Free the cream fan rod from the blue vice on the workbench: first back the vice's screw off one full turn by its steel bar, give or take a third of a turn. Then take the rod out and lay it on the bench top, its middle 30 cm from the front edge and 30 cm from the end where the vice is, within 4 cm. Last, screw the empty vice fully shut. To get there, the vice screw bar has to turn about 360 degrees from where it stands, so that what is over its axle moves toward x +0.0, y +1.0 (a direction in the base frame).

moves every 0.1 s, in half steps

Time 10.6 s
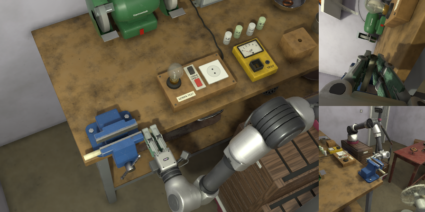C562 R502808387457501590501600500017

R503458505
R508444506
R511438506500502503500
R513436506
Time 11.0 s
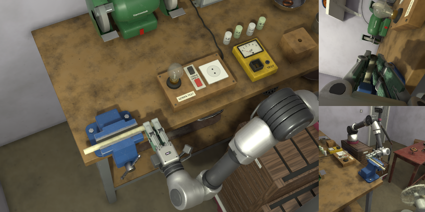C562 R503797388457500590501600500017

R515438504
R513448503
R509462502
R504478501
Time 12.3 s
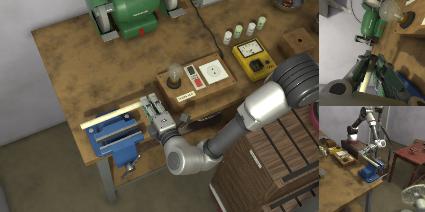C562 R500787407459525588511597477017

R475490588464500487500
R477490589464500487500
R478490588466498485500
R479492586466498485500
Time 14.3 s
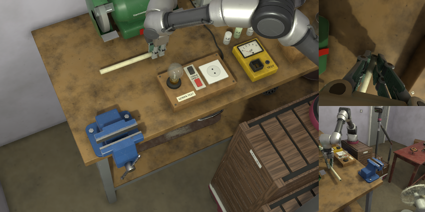C562 R506818477499600502543502410017

R503522500
R501516498498500499523
R501508498
hold
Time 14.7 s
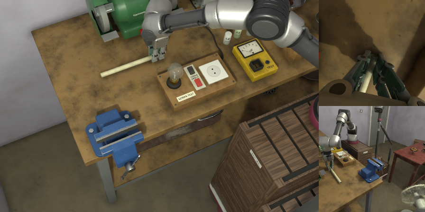C562 R506822477501600500543499410017

hold
hold
hold
hold
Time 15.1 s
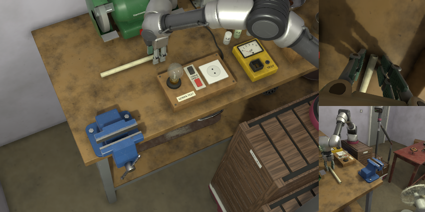C562 R506822477500600500543500410040

hold
R504474498502500501500
R503446497505500504500
R501416493512500507500
R495404483522500510460
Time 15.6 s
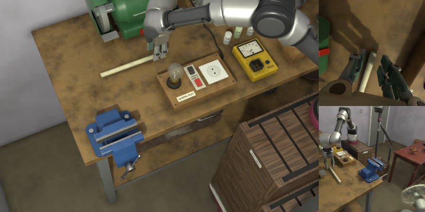C562 R506813477498600504543504410040

R483402463528500513500
R472412446530500514500
R461430430530500514500
R457442419527500514500
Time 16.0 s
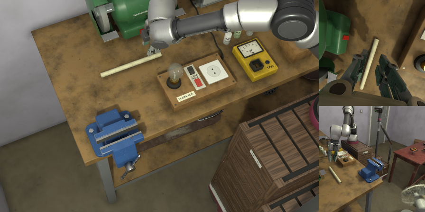C562 R500795467489596524541527413019

R458452409527500514500
R466456405529500516500
R481464400531500515500
R496472397531500515500
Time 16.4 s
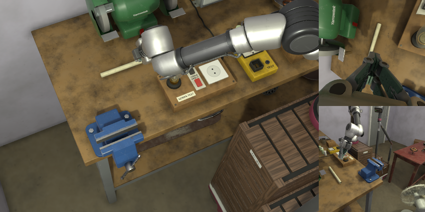C562 R493787448480588544537548421000

R510482395532500518500
R525490396532500518500
R535498397531500515500
R539500398531500515500
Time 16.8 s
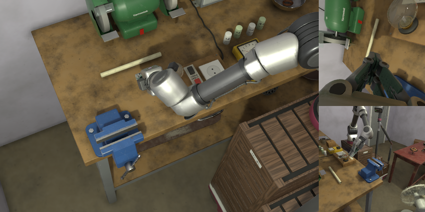C562 R496785426471572563531569435000

R541500399529500516500
R542500400529500516500
R542500400530500514500
R541502399531502515500
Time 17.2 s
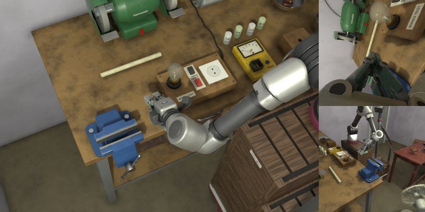C562 R504785404463553576523585452000

R541506399531502515500
R538512399531502515500
R531524404534502515500
R521538411536502516500
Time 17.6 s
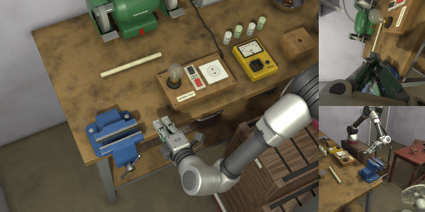C562 R511788383459530586512596473000

R509560425534502515500
R496578438531500515500
R481590451526500513500
R466590459521500509500
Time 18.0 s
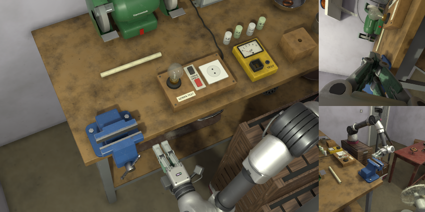C562 R510803369457505590502600495000

R453586469
R448582476
R445574479500496500500
R448564478500490500500
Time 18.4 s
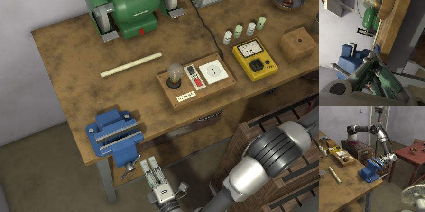C562 R500821363457500590500600500000

R454542481500488500500
R464522484498490499500
R479506494
R493500499
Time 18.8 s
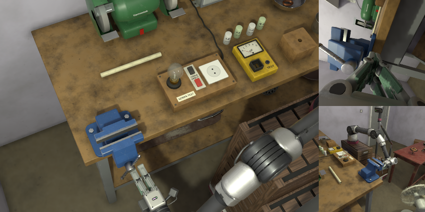C562 R492827360451500587500600500000

hold
hold
R476496488500492500500
R448494476500484500500
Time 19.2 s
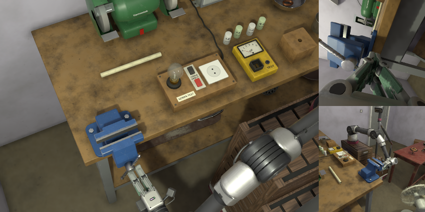C562 R489827359449500586501600500000

R426486468500480500500
R408470458500478500500
R415446465502484501500
R435422473500490503500
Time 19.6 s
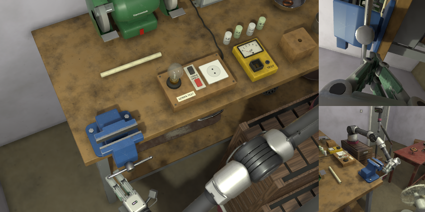C562 R472821352439500579500600500000

R475404490
R513394506500500500500
R554414526500506500500
R585444538500514500500
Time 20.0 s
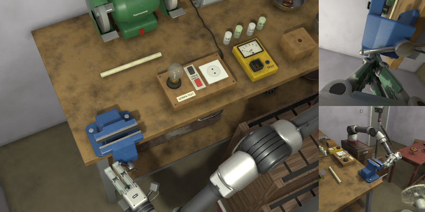C562 R476804354440500580500600499000

R602478546501522498500
R604500546501526498500
R599528547500526500500
R582556538500522500500
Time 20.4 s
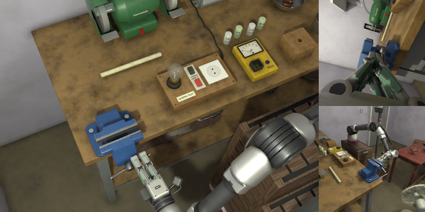C562 R496806363453500588499600500000

R546584522
R511598506
R467592486498494499500
R436586471498486496500
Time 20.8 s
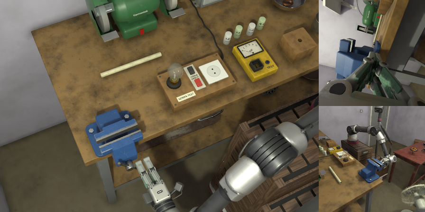C562 R495823363454500589499600500000

R412546459500478497500
R402506456501472498500
R394472453501474498500
R405450459501480498500
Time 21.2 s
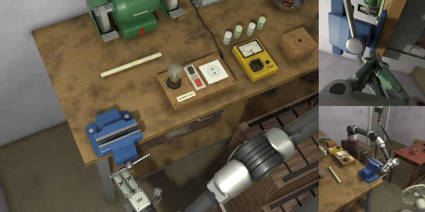C562 R475824355441500581500600500000

R433422469500486500500
R465406482
R507396503500500503500
R548410523500506500500
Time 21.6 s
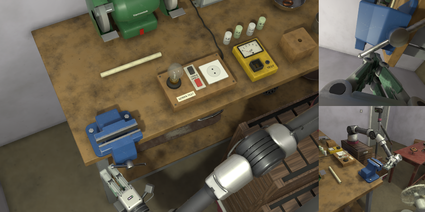C562 R471808353439500579500600500000

R582440538500512500500
R598472544501520498500
R604504546501526498500
R603522548501528498500
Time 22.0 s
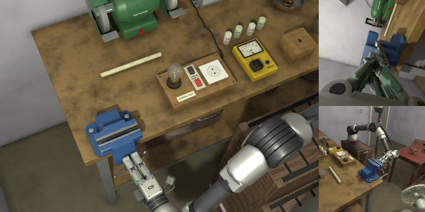C562 R490803362449500586500600500000

R581554540500522500500
R551582526500514500500
R513600506501504498500
R474596487501496498500
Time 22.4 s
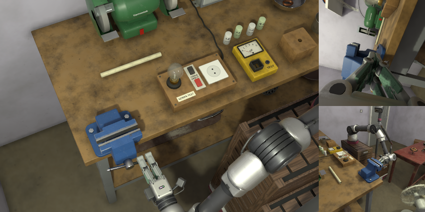C562 R498817366455499590498600501000

R439582471500486497500
R413554458498478496500
R400508455498474499500
R394482453500472497500
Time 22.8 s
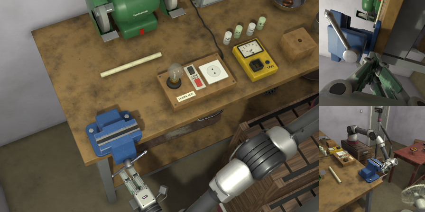C562 R480826359444500583499600500000

R409450460501480498500
R430426466500486500500
R464408484
R503396503502498501500
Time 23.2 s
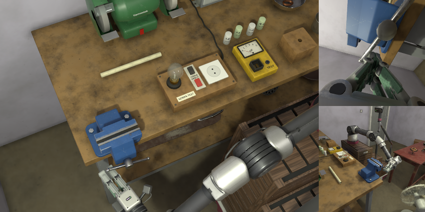C562 R468813353438500578500600499000

R546410522502506501500
R579436536500512500500
R598470544501520498500
R604496546501526498500
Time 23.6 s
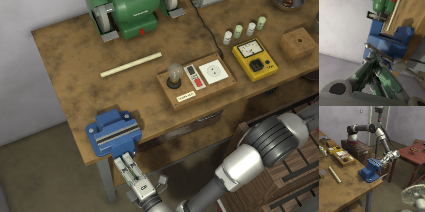C562 R484802361445500584500600500000

R602526546501526498500
R588550541498522499500
R553578527500514500500
R517596511
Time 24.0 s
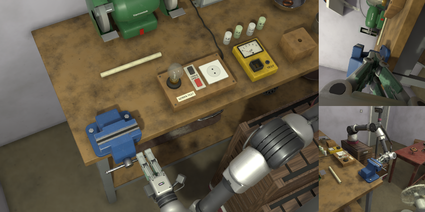C562 R498813367455499590499600500000

R475596490500498500500
R443590475498488496500
R415556462499478494500
R400512455500472497500
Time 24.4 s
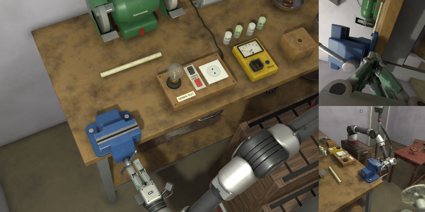C562 R486827363448500585500600500000

R395480451500474500500
R406458457500480500500
R428428468500486500500
R457406480
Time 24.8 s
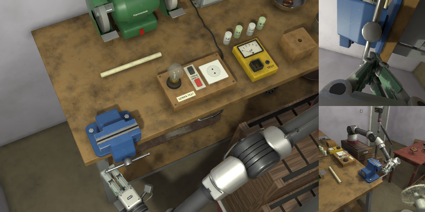C562 R468818355438501579501600499000

R501398498502498501500
R542406521502504501500
R578434535500510500500
R597468543500518500500
